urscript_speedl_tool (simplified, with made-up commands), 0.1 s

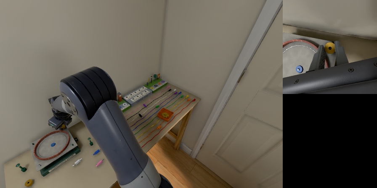R -433 559 434, -44 88 17, 35 0 94, 23. Base. Camera 1428, 0 62 79, 100 0 0

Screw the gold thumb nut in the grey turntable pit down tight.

speedl(in_tool([-0.005, 0.005, -0.001, -0.55, 0.06, 1.09]), a=5)
rq_move(223)
set_base([0.000, 0.000, 0.00])
